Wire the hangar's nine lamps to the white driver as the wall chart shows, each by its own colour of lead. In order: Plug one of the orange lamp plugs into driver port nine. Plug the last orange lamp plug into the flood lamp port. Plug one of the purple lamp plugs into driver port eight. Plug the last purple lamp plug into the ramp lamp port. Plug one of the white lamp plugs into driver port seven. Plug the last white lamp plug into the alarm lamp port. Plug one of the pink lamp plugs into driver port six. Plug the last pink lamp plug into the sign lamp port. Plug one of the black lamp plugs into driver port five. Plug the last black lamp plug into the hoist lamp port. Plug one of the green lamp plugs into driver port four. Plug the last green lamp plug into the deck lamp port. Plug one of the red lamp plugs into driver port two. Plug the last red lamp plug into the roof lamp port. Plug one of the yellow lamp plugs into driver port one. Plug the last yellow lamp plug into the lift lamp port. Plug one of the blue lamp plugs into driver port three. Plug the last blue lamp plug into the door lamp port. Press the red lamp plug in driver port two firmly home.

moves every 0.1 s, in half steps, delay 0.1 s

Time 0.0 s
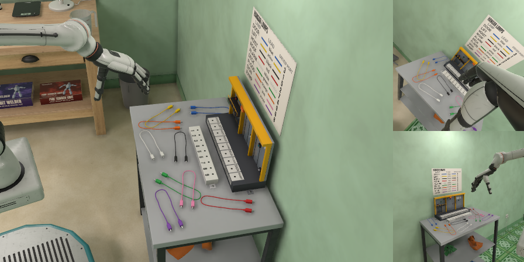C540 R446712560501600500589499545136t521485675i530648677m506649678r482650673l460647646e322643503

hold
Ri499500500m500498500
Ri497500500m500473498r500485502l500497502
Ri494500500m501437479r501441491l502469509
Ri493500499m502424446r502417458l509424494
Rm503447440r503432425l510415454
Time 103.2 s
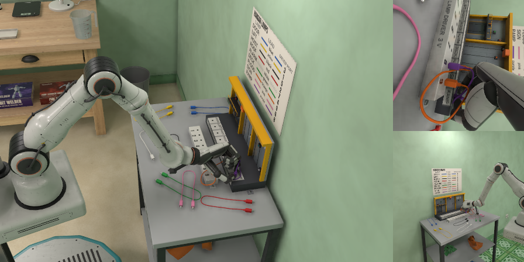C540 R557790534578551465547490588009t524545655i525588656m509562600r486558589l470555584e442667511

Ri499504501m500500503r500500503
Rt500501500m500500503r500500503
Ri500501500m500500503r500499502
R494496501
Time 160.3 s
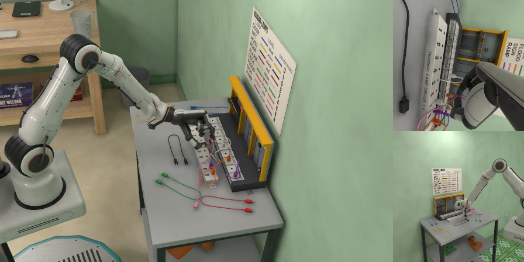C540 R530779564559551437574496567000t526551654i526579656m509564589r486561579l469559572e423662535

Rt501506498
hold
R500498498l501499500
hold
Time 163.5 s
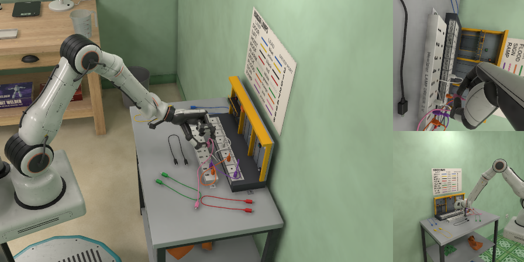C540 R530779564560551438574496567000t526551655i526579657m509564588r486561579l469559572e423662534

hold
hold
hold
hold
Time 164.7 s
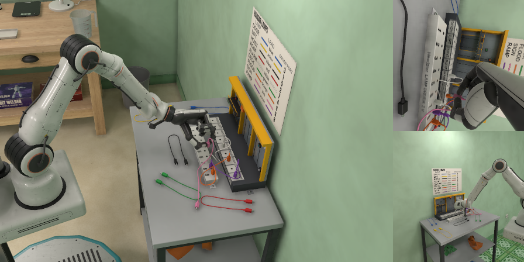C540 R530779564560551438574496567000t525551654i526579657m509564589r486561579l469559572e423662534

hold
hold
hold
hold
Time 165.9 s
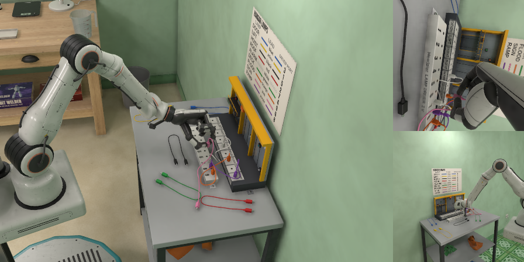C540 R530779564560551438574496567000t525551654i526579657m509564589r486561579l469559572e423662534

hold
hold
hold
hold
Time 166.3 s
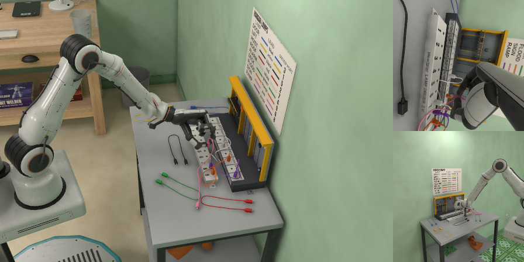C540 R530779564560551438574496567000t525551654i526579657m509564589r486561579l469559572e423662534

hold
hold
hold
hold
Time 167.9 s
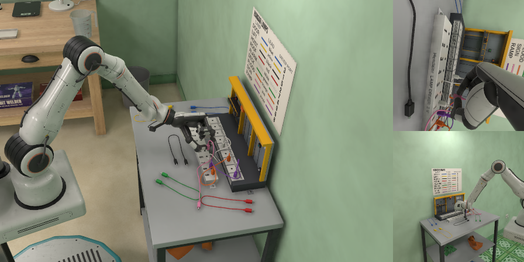C540 R530784564559550437574497567000t525551654i526579657m509564589r486561579l469559572e425665537

R498526498
R498520500i501492496
R498514500
R498510498
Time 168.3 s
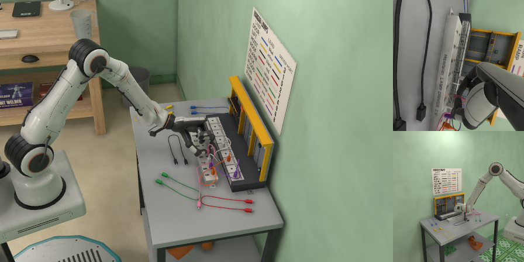C540 R530789564559549436574497567000t525551654i526579656m509564589r486561579l469559572e427668539

R499508496502500498500
R499508496503500497500
R497508497505500497500
R497508497505500497500t502509496i502491495
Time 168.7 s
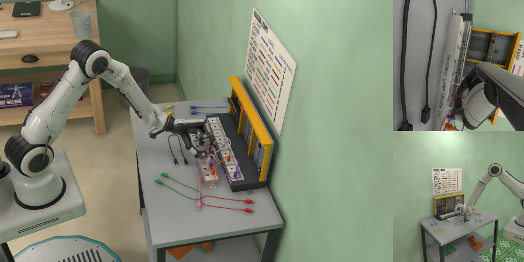C540 R530791564560549438574494567000t524551654i526579657m509564589r486561579l469559572e428670540

Rt502511495i502489494
Rt503513494i503487493
Rt503515493i503485491
Rt503517492i503483490
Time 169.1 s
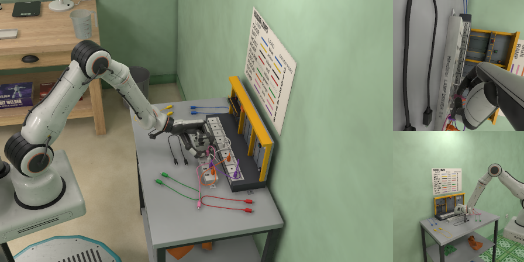C540 R530791564561550438574493567000t524552653i527579656m509564589r486561579l469559572e428670540

R497504493500500500500t504519491i504481489
R495506493505500495500
R494508491508500490500t504519491i500480488
R496508491508500491500i504480488
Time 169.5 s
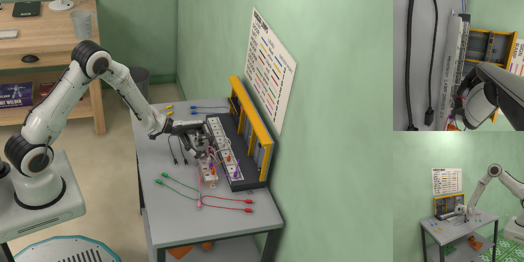C540 R530792564563549440573487567000t523552654i526579657m509564589r486561579l469559572e429671541

R498510491505500495500
R498514491503500497500
R498516491
R498518491500500498500
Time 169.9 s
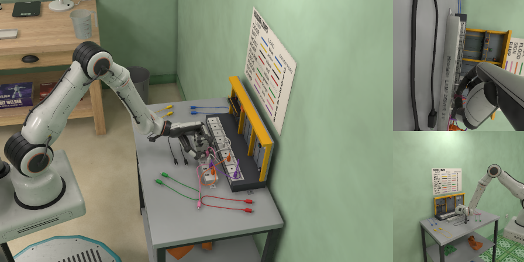C540 R530792564565549442573483567000t523552653i527579657m509564589r486561579l469559572e429671541

R498518491500502498500
R498512491500502498500
hold
R500508492497500505500
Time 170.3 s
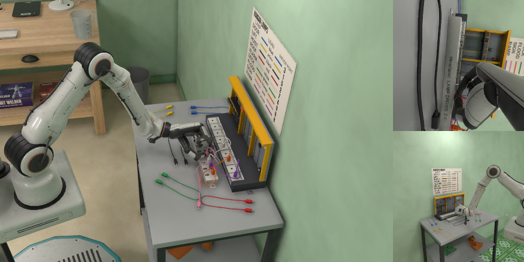C540 R530793564566548442572481566000t523552653i528579657m509564589r486561579l469559572e430673542

R499502494494500509500
R501498496492500509500
R501496496492500509500
R501496496495500505500
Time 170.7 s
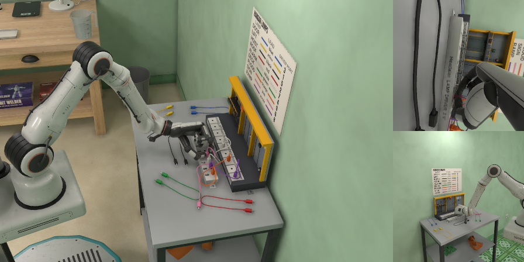C540 R530793564563549440573488567000t524552654i528579657m509564589r486561579l469559572e429671541

Rt505519491
hold
hold
Rt503510496i501489495
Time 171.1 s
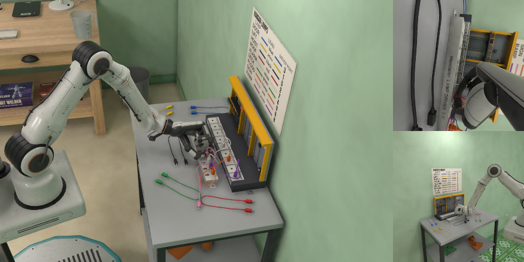C540 R530793564562549439573490567000t525552654i528579657m509564589r486561579l469559572e429671541

Rt499500500i500499500
Rt500499500i500501500
Rt500498500i500502500
Rt500498500i500502500
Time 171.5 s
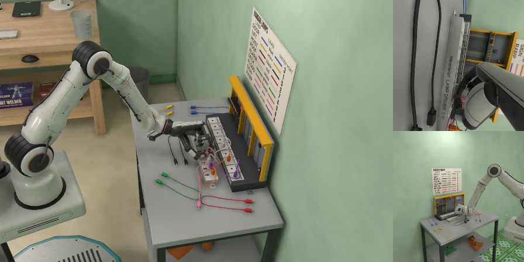C540 R530793564562549439573490567001t525550654i528581657m509564589r486561579l469559572e429671541

Rt500497500i500502500
Rt500493500i499509499m500498506r500498505l501498505
Rt500495500i498508499m500499508l500498504
Rm500500508r500498510l501497508
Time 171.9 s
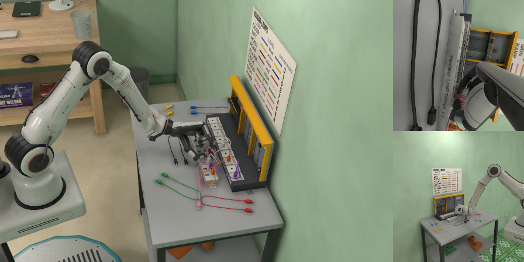C540 R530793563562549439573490567010t524544654i527589656m509562594r486559583l469557575e429671541

Ri498501500m499500509l501499504
Rm499499508r500500505
Rr500500503l500500502
R490490508500498500500m500500503r500500503
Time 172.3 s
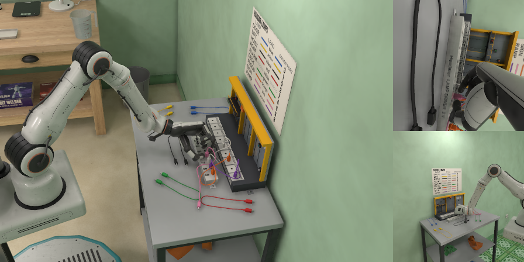C540 R530793563562549439573490567011t524544654i525590657m509562603r486558590l470556580e429671541

R473478523500494498500l500500502
R455468539500490498500r500499502l501500503
R442468551500486500500
R445476539498480498500
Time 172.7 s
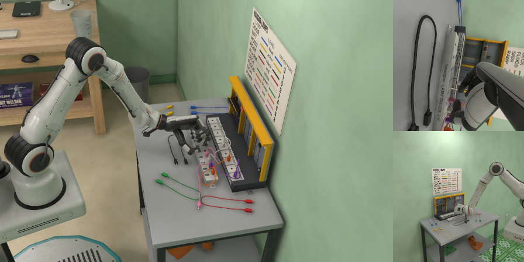C540 R523788571566549443569489571011t524544654i525590657m509562605r486557593l470556583e424668541

R455486511495472495500
R467494481495468493500
R476500460498466491500
R480502451501466494500
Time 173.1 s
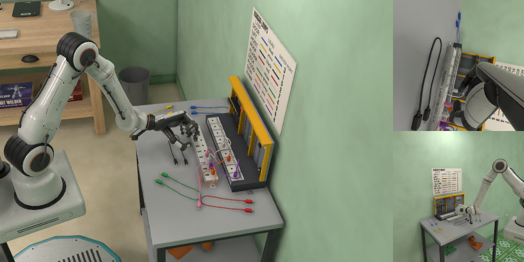C540 R515785573579544457552489585011t524544654i525590657m509562605r486557594l470556584e419662538

R483502447507466497500
R483502445512466501500
R483504445517468506500
R485504446521472508500
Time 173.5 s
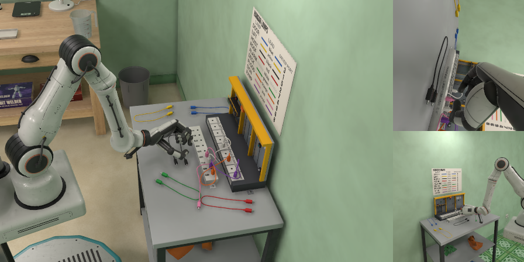C540 R510786562588545485526481595011t524544654i525590657m509562605r486557594l470556584e426658524

R488502448523474509500
R490502449524474511500
R494502452524476513500
R497502454524476511500
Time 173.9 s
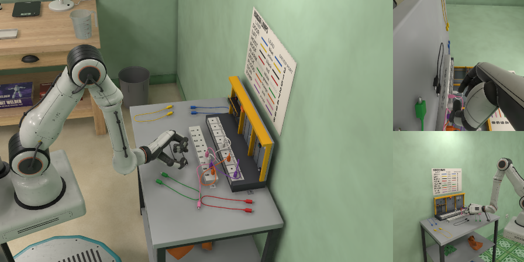C540 R508787554585552511509466594011t524544654i525590657m509562605r486557594l470556584e433659508

R499502457524476511500
R499502457524474511500
R502502460520472510500
R504502460517468508500
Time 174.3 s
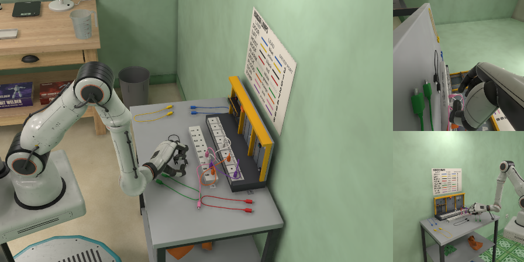C540 R507787546576554536494451587011t524544654i525590657m509562605r486557594l470556584e441664493

R506502462513466505500
R507502467507466504500
R508502471504464501500
R508502473500464500500
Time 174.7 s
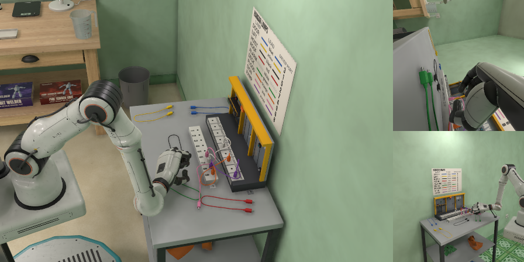C540 R507787540563552558472446579011t524544654i525590657m509562605r486557594l470556584e447671482

R507502475496464499500
R509500477492466498500
R508500479488466498500
R508500481487466495500
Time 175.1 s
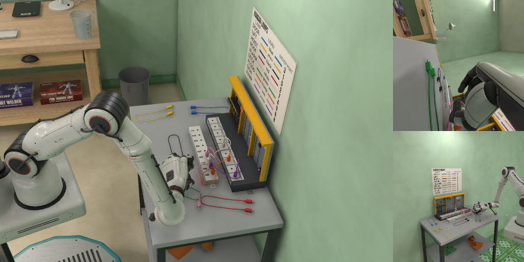C540 R508788537548554569454449573011t524544654i525590657m509562605r486557594l470556584e449675479

R508500483485468495500
R508500483482470496500
R507500485482470496500
R507498487480470496500
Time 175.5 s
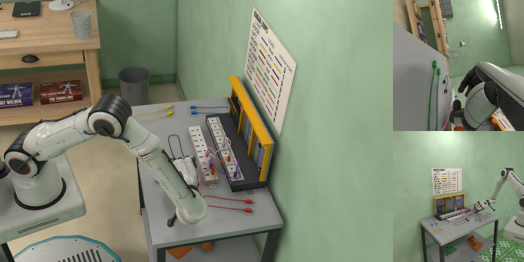C540 R509789533531562572433460563011t524544654i525590657m509562605r486557594l470556584e452678480

R507498487478470495500
R507498487478472495500
R506498489478474497500
R506498489476474497500
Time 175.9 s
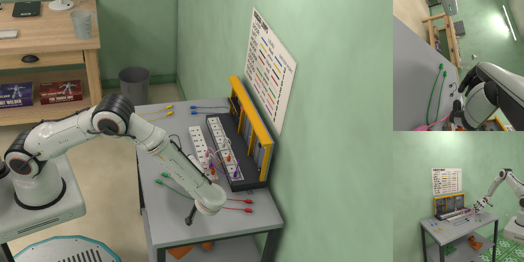C540 R510789530517572567419471552011t524544654i525590657m509562605r486557594l470556584e454679483

R508498490474474497500
R506498491474474497500
R506498491474476497500
R506498489474476497500
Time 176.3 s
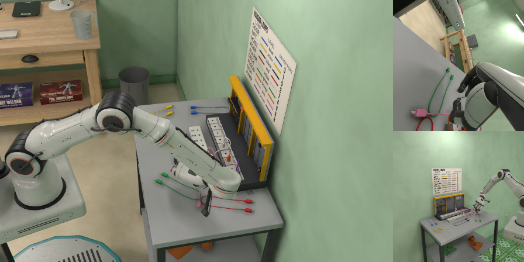C540 R511790527508582556411481540011t524544654i525590657m509562605r486557594l470556584e455680487

R506498489472476496500
R506500491472478496500
R506500491472478496500
R506500491472478498500
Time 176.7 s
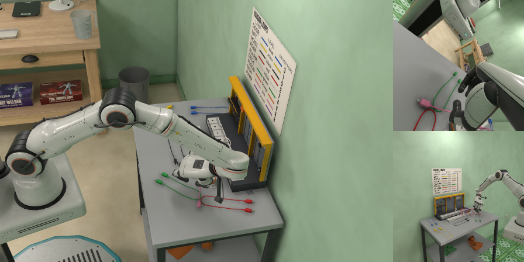C540 R513791523501592539404490527011t524544654i525590657m509562605r486557594l470556584e456681493

R506500491470480498500
R506500491468480497500
R508498490468480495500
R508498490470480496500
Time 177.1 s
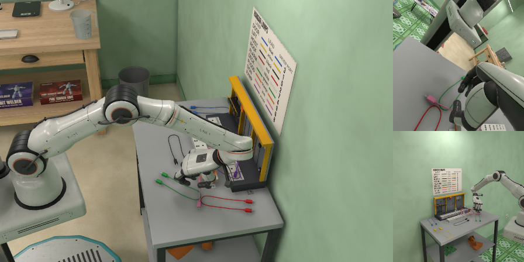C540 R515791520498599515401497511011t524544654i525590657m509562605r486557594l470556584e457684502

R506500491470482498500
R506502491468482497500
R506502491470482496500
R504500491472484496500
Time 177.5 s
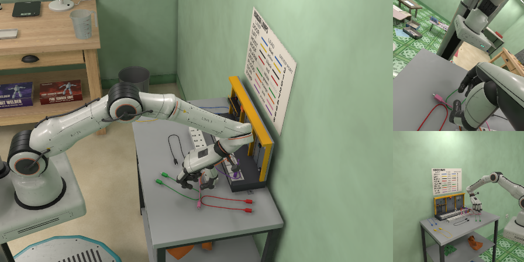C540 R517792516499600495400499499011t524544654i525590657m509562605r486557594l470556584e457686507

R504500493476488497500
R503498495478490495500
R503498495482490496500
R501500496488494498500
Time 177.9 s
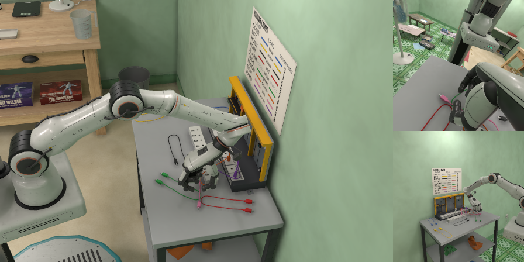C540 R518792514503597476401500489011t524544654i525590657m509562605r486557594l470556584e457689514

R498500498496498499500
hold
R498498500
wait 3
R496500499
hold
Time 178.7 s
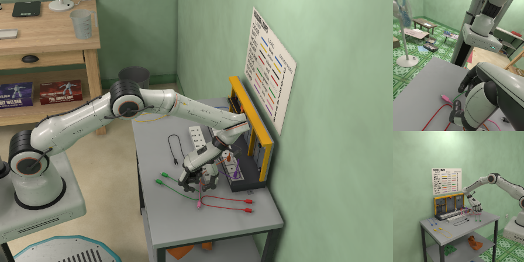C540 R518792514503597475401500488011t524544654i525590657m509562605r486557594l470556584e457689515

hold
R498498500
hold
R498500498498500500500
R498506489492502498500
R498512481486504499500
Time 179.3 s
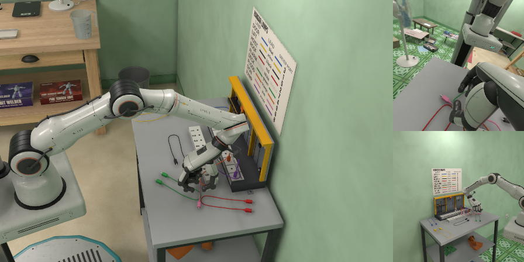C540 R518792513503597474401500488011t524544654i525590657m509562605r486557594l470556584e457689515

R499518475482506498500
R500520471480506498500
R499522475482504498500
R499524484486502497500
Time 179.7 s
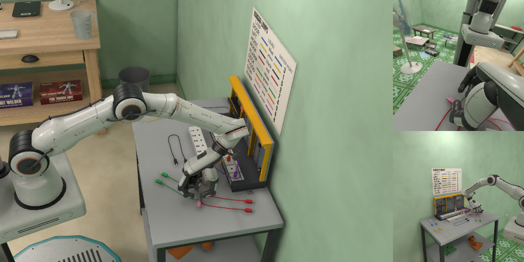C540 R518797507503592460400500492011t524544654i525590657m509562605r486557594l470556584e460695516

R498524489
R497520493498500500500
R493512496
R486502499
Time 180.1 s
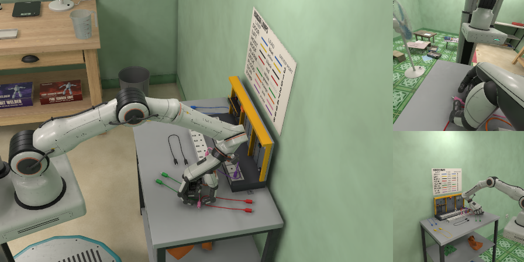C540 R518802505503590456400500493011t524544654i525590657m509562605r486557594l470556584e461698516

R482496498
R482498498
R484498501
R484500501
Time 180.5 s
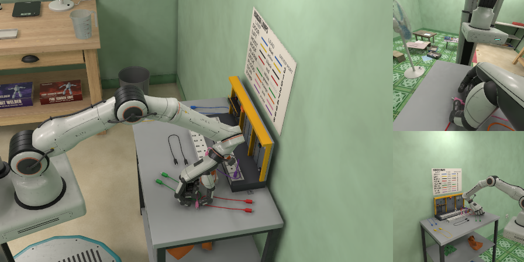C540 R515802504503590456400500493011t524544654i525590657m509562605r486557594l470556584e459694516

R487504501
R495508503
R499508504
R500506502
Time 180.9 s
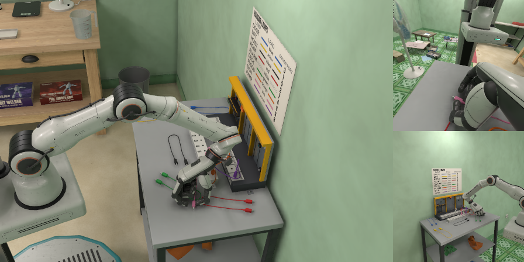C540 R513803505503590456400500493011t524544654i525590657m509562605r486557594l470556584e459693516

hold
R498502500i500499500
Rt500500501
hold
R498502500500504500500t500502501i500498501
R500502502500516500500t499504500i500495500
